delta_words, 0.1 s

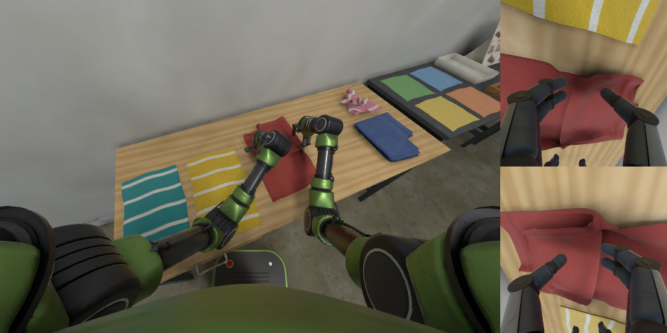R 238 638 568, -9 97 23, 41 25 -88, 50, tips 0 -34 145, 12 33 146, -12 33 146. L 40 639 484, -9 97 23, -46 -25 85, 49, tips 0 34 145, 12 -32 146, -12 -33 147. Base. Head 0 57. Camera 1530, 0 84 54, 100 0 0

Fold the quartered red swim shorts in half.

R right 21 down 6 near 49 tipnear 3 tipright 1 open 1t500500500i500500500m500500500 L right 16 down 4 near 51 tipnear 2 ccw 1 open 1t500500500i500500500m500500500 B500500500
